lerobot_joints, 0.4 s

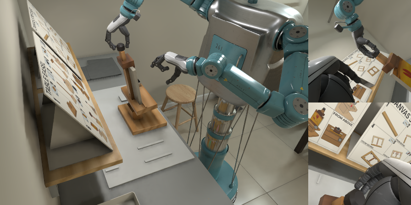R joints 127 34 -123 92 91 -80 84, 522 -246 457, -19 4 -98, 81 -56 -18, 42, tips 15 18 124, 21 75 125, 4 75 125. L joints 58 37 -52 111 72 -40 -3, 478 7 437, 26 -51 -82, -37 73 -58, 48, tips 15 -4 124, 15 -89 125, 6 -44 74. Torso joints 467. Camera 957 651 895, -46 -65 -60, -84 55 5
{"right_j1.pos": 127.3, "right_j2.pos": 33.9, "right_j3.pos": -123.0, "right_j4.pos": 91.5, "right_j5.pos": 91.3, "right_j6.pos": -79.9, "right_j7.pos": 84.1, "right_grip.pos": 44, "right_thumb_x.pos": 15.3, "right_thumb_y.pos": 18.1, "right_thumb_z.pos": 124.5, "right_index_x.pos": 21.2, "right_index_y.pos": 74.9, "right_index_z.pos": 125.5, "right_middle_x.pos": 3.8, "right_middle_y.pos": 74.8, "right_middle_z.pos": 125.2, "left_j1.pos": 57.8, "left_j2.pos": 37.3, "left_j3.pos": -52.3, "left_j4.pos": 111.5, "left_j5.pos": 72.3, "left_j6.pos": -40.4, "left_j7.pos": -3.0, "left_grip.pos": 50, "left_thumb_x.pos": 15.4, "left_thumb_y.pos": -3.7, "left_thumb_z.pos": 124.3, "left_index_x.pos": 15.4, "left_index_y.pos": -89.0, "left_index_z.pos": 125.5, "left_middle_x.pos": 6.2, "left_middle_y.pos": -43.7, "left_middle_z.pos": 74.4, "t1.pos": 466.7}

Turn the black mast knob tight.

{"right_j1.pos": 119.7, "right_j2.pos": 49.1, "right_j3.pos": -111.7, "right_j4.pos": 91.7, "right_j5.pos": 101.0, "right_j6.pos": -62.7, "right_j7.pos": 25.8, "right_grip.pos": 43, "right_thumb_x.pos": 15.6, "right_thumb_y.pos": 18.5, "right_thumb_z.pos": 124.5, "right_index_x.pos": 21.2, "right_index_y.pos": 75.3, "right_index_z.pos": 125.4, "right_middle_x.pos": 3.8, "right_middle_y.pos": 75.0, "right_middle_z.pos": 125.2, "left_j1.pos": 57.8, "left_j2.pos": 37.3, "left_j3.pos": -52.3, "left_j4.pos": 111.4, "left_j5.pos": 72.3, "left_j6.pos": -40.4, "left_j7.pos": -3.1, "left_grip.pos": 49, "left_thumb_x.pos": 15.4, "left_thumb_y.pos": -3.8, "left_thumb_z.pos": 124.3, "left_index_x.pos": 16.1, "left_index_y.pos": -88.9, "left_index_z.pos": 125.5, "left_middle_x.pos": 6.3, "left_middle_y.pos": -43.7, "left_middle_z.pos": 75.1, "t1.pos": 467.1}
